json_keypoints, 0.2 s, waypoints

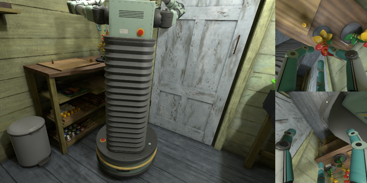R 239 -139 1171, 0 0 -100, 0 100 0, 142, tips 0 -82 147, 71 41 147, -71 41 147. L 497 339 1116, 2 2 -100, 87 50 2, 46, tips 0 31 147, 26 -15 146, -27 -16 146. Base. Camera -1017 -82 1117, 92 1 -39, 4 -100 6
{"right": {"points": [239.4, -138.6, 1290.7, 239.1, -219.6, 1170.7, 239.1, -57.5, 1170.8], "thumb": [0.0, -81.8, 146.7], "index": [70.8, 40.8, 146.7], "middle": [-70.7, 40.8, 146.7]}, "left": {"points": [494.7, 337.3, 1236.4, 525.0, 355.5, 1117.1, 468.1, 322.8, 1115.8], "thumb": [0.0, 30.8, 146.5], "index": [26.3, -15.1, 146.3], "middle": [-27.0, -15.7, 146.4]}, "base": [0.0, 0.0, 0.000]}

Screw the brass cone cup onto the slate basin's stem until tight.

{"right": {"points": [239.0, -138.1, 1290.8, 238.8, -219.3, 1170.9, 238.7, -57.2, 1170.8], "index": [70.7, 40.8, 146.8]}, "left": {"points": [446.5, 368.6, 1244.1, 475.7, 388.2, 1124.8, 420.6, 352.6, 1123.5], "thumb": [0.0, 30.9, 146.5], "index": [26.2, -15.2, 146.3], "middle": [-27.7, -15.8, 146.3]}}
